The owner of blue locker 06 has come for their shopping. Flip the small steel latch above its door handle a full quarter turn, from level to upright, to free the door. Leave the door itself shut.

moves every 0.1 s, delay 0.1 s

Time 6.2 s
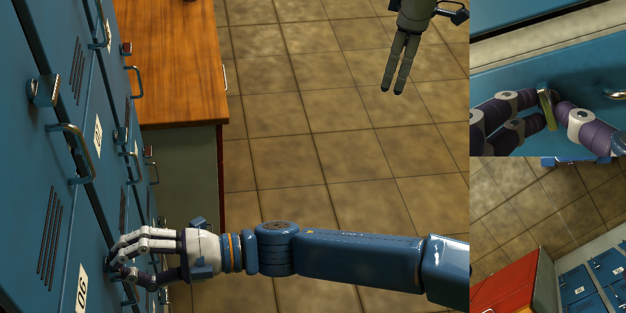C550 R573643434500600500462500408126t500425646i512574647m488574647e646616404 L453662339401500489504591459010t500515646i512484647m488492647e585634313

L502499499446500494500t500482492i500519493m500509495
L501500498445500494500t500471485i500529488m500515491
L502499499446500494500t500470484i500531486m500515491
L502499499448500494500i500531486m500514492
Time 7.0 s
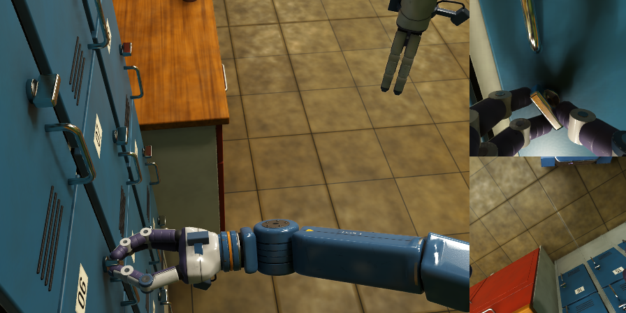C550 R573643434500600500462500408126t500425646i512574647m488574647e646616404 L453661340401500489511474404009t500515646i512480648m488497644e585634313

L502500498485500498500
L502500497488500499500
hold
hold
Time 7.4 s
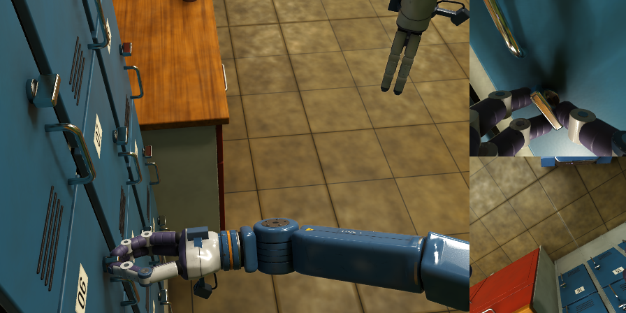C550 R573643435500600500462500408126t500425646i512574647m488574647e646616404 L453661340401500489509453412009t500515646i512480648m488497644e585634313

L502500497498499500500
L502500497497499499500
L502500497493500499500
L502500497489500499500t500472485i500532486m500513493
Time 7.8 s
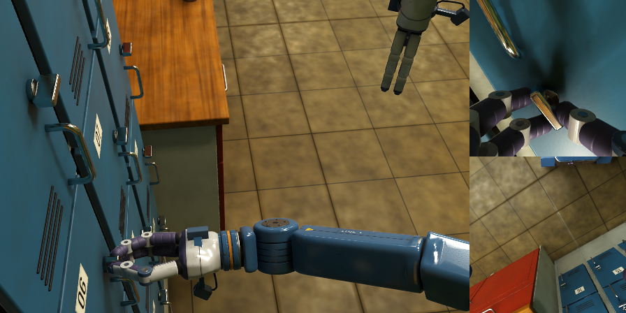C550 R573643435500600500462500408126t500425646i512574647m488574647e646616404 L453661340401500489510451413009t500515646i512480648m488497644e585634313

L502500497487500499500
L502500497488500499500
L502500497492499499500
hold
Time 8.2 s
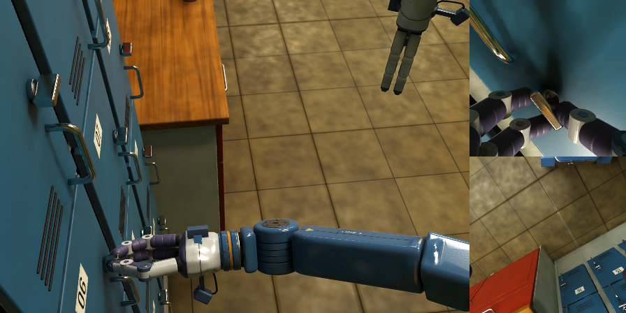C550 R573643435500600500462500408126t500425646i512574647m488574647e646616404 L453661340401500489508438422009t500515646i512480648m488497644e585634313

hold
L502500497504500501500t500478490i500525491m500509496
L502500497510500502500t500492498i500509498m500503499
L502500497515500502500t500501500i500499500m500499500
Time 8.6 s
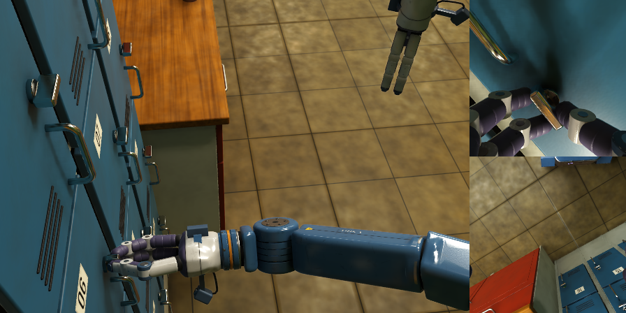C550 R573643435500600500462500408126t500425646i512574647m488574647e646616404 L453661340401500489509440420009t500515646i512480648m488497644e585634313

L502500497519500502500t500504500i500496500m500498500
L503500497519500502500t500505500i500493500m500496500
L503500497517500502500t500514499i500488499m500481500
L505500498513500501500t500511499i500494499m500477500
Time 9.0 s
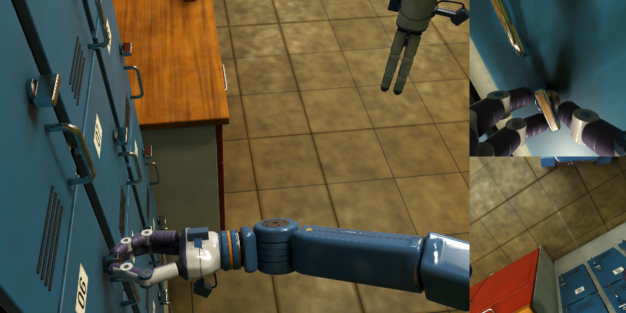C550 R573643435500600500462500408126t500425646i512574647m488574647e646616404 L453661340401500489510462408016t500518646i512478648m488493645e585634313

L508500498509500501500t500507500i500498499m500481501
L513499500m500492501
L517498500m500499501
L522498501i500501500
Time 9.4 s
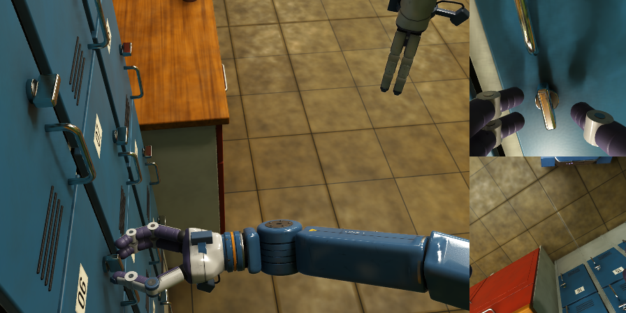C550 R573643434500600500462500408126t500425646i512574647m488574647e646616404 L455662340401500489510475404040t500529646i512472647m488472646e587632313

L526499501
L527499502
L526499502
L521499502
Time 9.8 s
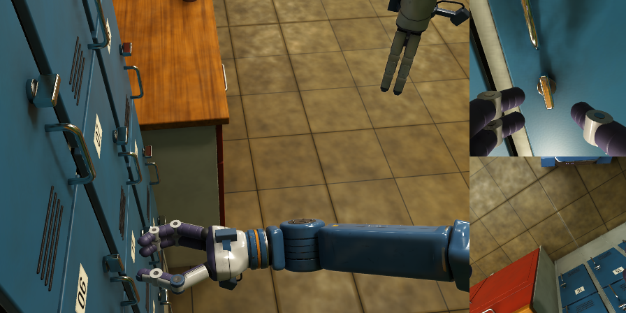C550 R573643434500600500462500408126t500425646i512574647m488574647e646616404 L466661341401500489510475404039t500529646i512473647m488473646e596626316

L515499500
L508499499
L504500499
hold
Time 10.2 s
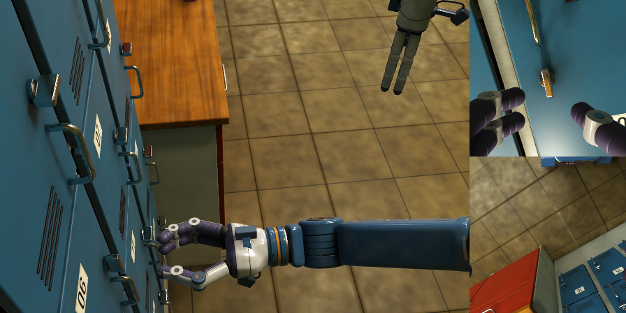C550 R573643434500600500462500408126t500425646i512574647m488574647e646616404 L471661342401500489510475404039t500529646i512473647m488473646e599624317

hold
hold
hold
hold
